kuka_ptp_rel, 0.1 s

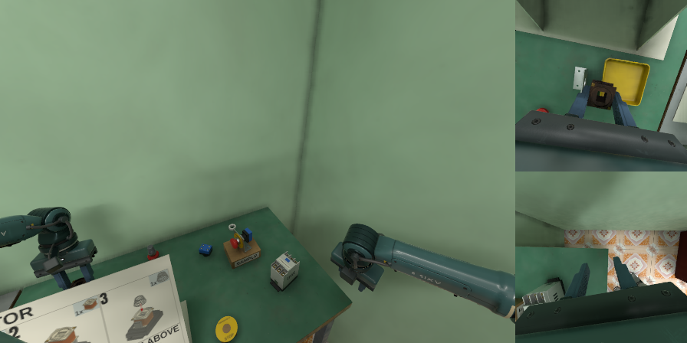R joints 70 32 -90 94 -125 83 -79, 509 -159 921, 25 -16 -95, -57 -82 -1, 44. L joints 71 89 -97 80 -80 74 26, 308 581 921, -15 -12 -98, -61 79 0, 40. Torso joints 492. Base. Camera 118 22 1449, 86 21 -47, 24 -97 0

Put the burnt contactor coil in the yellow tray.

L: PTP_REL {A1 -1.84, A2 0.02, A3 -1.29, A4 -2.22, A5 1.76, A6 -2.44, A7 -3.25}
L: GRIP(29.7)
